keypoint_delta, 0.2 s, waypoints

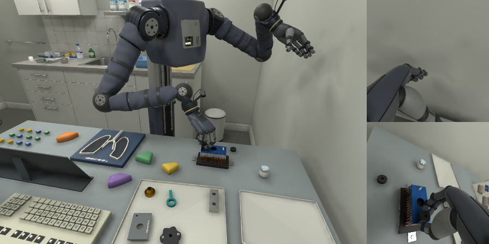R 86 451 671, -1 100 0, 73 0 -68, 18, tips 16 29 124, 24 63 125, 6 62 125, -10 40 59, -21 40 53. L 462 115 831, 13 66 -74, -95 -13 -29, 96, tips 15 12 123, 21 -106 124, 4 -106 125, -13 -107 122, -28 -104 102. Base. Camera 535, 0 46 89, 100 0 0

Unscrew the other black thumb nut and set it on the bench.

R499500500507500482496500522t500513497i499492498m500494498r500501499l500501499 L500500500 B500500500
